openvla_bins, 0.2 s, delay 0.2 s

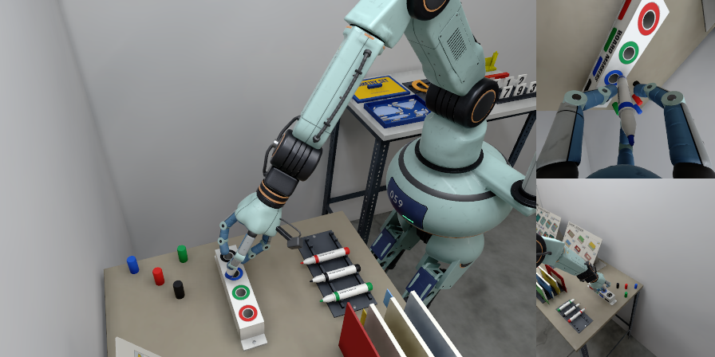R -68 158 848, -47 80 38, -80 -21 -57, 29, tips 0 -22 147, 19 11 147, -20 12 146. Base. Camera 759, 0 -77 -63

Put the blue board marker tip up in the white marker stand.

128 128 128 128 128 128 26 128 130 128 126 127 128 129 128 128 128 128 128
